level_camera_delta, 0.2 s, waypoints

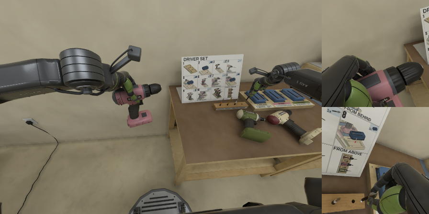R 548 421 526, 0 100 -1, 42 1 91, 1, tips 15 35 125, 16 59 126, 7 44 67, -10 41 60, -21 41 54. L -96 271 334, 36 92 16, 28 6 -96, 44, tips 14 -15 125, 20 -75 125, 3 -72 125, -13 -70 122, -28 -73 109. Base. Camera 539, 0 71 70, 100 0 0

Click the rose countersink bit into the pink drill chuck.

R431440477474516533499t500508498i501492498m500500500r500500500l500500500 L501498500500500500486t504452482i500524493m501514495r501506499l501503500 B500501500
